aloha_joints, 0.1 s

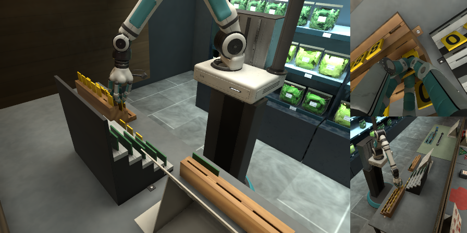R joints 33 25 117 9 32 -40, 483 -252 126, 14 0 -99, 99 -1 14, 14, tips 0 -10 148, 9 -3 151, 10 15 147, -9 15 147, -10 -3 150. Torso joints 748. Base. Camera 925 573 627, -58 -61 -55, -74 68 3
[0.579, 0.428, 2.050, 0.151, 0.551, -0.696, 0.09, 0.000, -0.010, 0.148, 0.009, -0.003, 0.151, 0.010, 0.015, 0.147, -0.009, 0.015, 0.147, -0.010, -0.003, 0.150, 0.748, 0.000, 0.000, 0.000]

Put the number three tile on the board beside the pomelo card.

[0.566, 0.381, 2.072, 0.143, 0.573, -0.674, 0.00, 0.000, -0.005, 0.145, 0.002, 0.000, 0.143, 0.007, 0.010, 0.144, -0.006, 0.008, 0.144, -0.003, -0.001, 0.144, 0.748, 0.000, 0.000, 0.000]
